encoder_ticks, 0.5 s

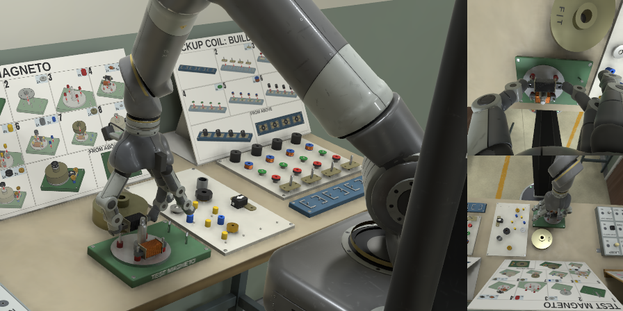R joints -40 43 -43 111 29 50 49, 569 47 72, 1 0 -100, 0 -100 0, 66, tips 0 -46 176, 30 105 171, 0 43 178, -30 108 170. Torso joints 789. Camera -412 871 778, 62 -68 -40, -70 -71 11
1597,2532,1560,3308,2377,2622,2602,66,0,-46,176,30,105,171,0,43,178,-30,108,170,789

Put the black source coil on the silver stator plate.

1605,2546,1573,3306,2395,2608,2599,51,0,-43,175,30,105,171,0,36,177,-30,114,165,789
